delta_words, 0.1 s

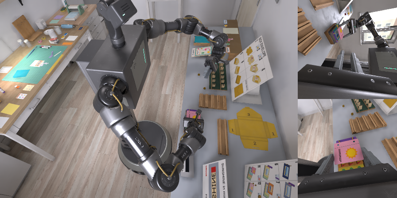R 170 928 545, 17 64 75, 98 0 -22, 85. L 281 820 799, -54 27 -79, -42 -91 -2, 22. Base. Camera 1018, -9 79 61, 99 12 0

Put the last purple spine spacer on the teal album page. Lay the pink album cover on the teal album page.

R right 2 down 1 away 10 tipaway 0 close 5 L right 0
